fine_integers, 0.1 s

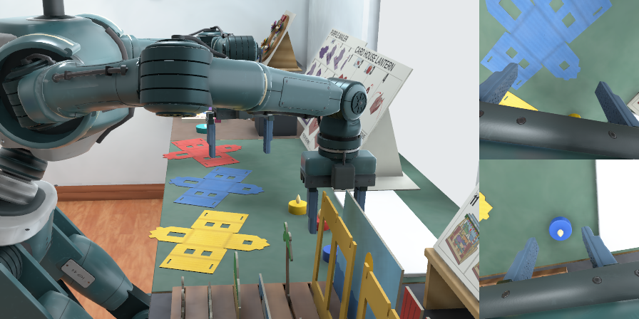R 512 -278 61, 0 -1 -100, 100 2 0, 62. L 380 57 90, 0 -1 -100, 98 20 0, 110. Base. Camera 295 -1165 462, 7 95 -31, 100 -7 0
51160,-27846,6069,22033,22371,-117,6176,37997,5718,8989,19843,24328,-89,11000,0,0,0

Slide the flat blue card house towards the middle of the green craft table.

51151,-27841,6092,22023,22363,-80,6176,36818,8125,7989,23412,20930,-93,11000,-17,26,1
